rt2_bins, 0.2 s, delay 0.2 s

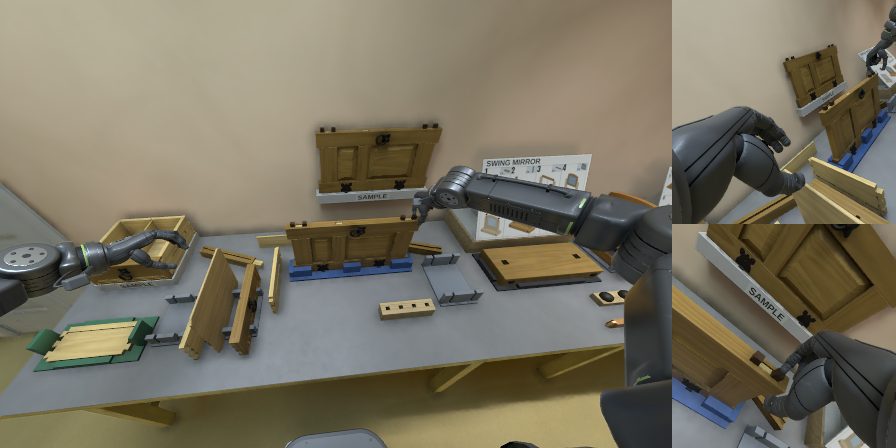R 620 -297 265, 1 0 -100, 100 -3 1, 20, tips 13 17 104, 12 62 105, 5 36 62, -8 34 55, -18 33 50. L 495 332 303, 15 -55 -82, -83 38 -41, 35, tips 13 -16 104, 17 -63 105, 3 -64 105, -10 -64 102, -23 -66 92. Base. Head -5 43. Camera 133 -5 713, 73 -7 -68, -9 -100 0

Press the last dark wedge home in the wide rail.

0 128 128 126 128 128 128 192 128 128 128 128 127 128 128 128 128 128 128 128 128 128 128 128 128 128 128 128 128 144 128 128 128 128 128 128 128 128 128 128 128 128 128 128 128 128 128 128 128 128
